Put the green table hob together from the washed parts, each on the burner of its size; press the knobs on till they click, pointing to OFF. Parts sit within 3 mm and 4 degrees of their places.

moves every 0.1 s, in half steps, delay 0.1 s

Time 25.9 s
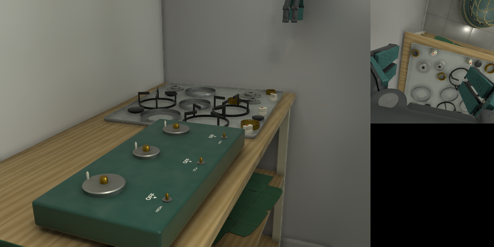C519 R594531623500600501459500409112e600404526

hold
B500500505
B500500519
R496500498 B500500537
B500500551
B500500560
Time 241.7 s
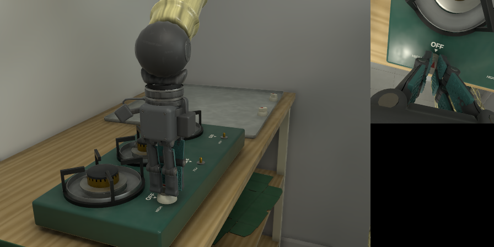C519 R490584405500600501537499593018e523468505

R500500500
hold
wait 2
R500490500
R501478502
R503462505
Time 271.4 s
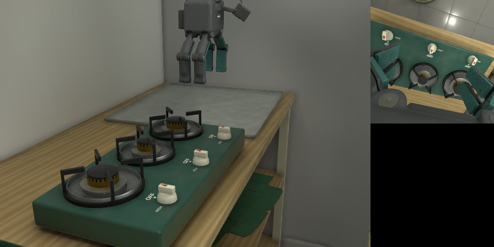C519 R507546445500600501462501408112e560403511

done
